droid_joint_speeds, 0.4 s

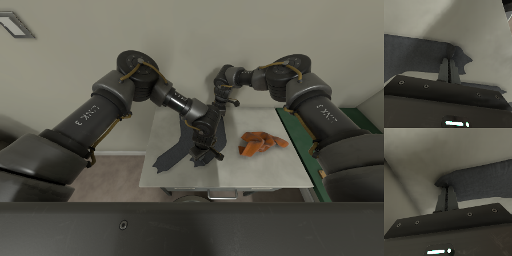R joints 89 6 -124 58 -60 17 57, 629 -153 815, 0 0 -100, -100 0 0, 3. L joints 91 -13 -119 101 -61 -4 60, 371 -44 815, 0 0 -100, -61 80 0, 3. Torso joints 737. Base. Head 0 55. Camera 121 0 1422, 57 0 -82, 0 -100 0

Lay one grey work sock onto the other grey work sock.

[0.02, 0.02, 0.02, 0.05, -0.01, -0.03, 0.02, 1.00, 0.01, 0.00, 0.01, 0.01, -0.01, 0.01, 0.01, 1.00, 0.000, 0.000, 0.000, 0.000, 0.00, 0.00]
